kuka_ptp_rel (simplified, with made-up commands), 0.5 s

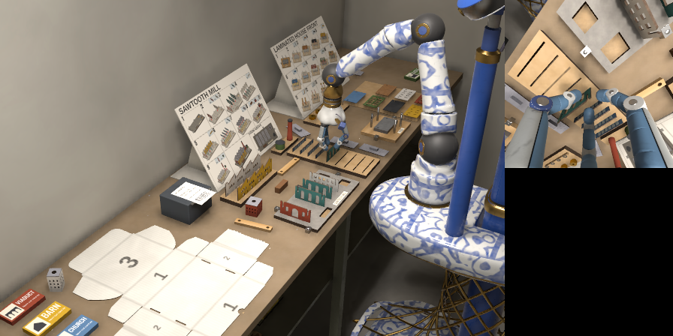R joints 52 19 52 120 -20 50 -6, 429 -46 76, 0 0 -100, 95 30 0, 27, tips 0 -21 147, 18 11 147, -18 11 147. Torso joints 514. Base. Camera -367 1712 1180, 45 -72 -53, -85 -53 -1

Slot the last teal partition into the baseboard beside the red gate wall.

PTP_REL {A1 0.63, A2 2.25, A3 -6.24, A4 -3.87, A5 0.37, A6 0.51, A7 7.01}
GRIP(26.3)
